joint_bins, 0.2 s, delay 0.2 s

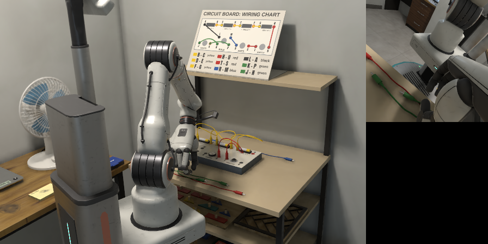R joints -37 19 114 -34 104 158, 344 168 786, 3 -14 -99, -87 -48 4, 8, tips 24 46 155, 25 88 157, 9 62 105, -14 57 94, -31 55 85. Torso joints 380. Camera -537 -967 1519, 56 75 -34, 79 -61 -5

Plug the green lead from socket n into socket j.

135 141 122 123 133 121 15 128 128 128 128 128 128 128 128 128 128 128 128 128 128 128 128
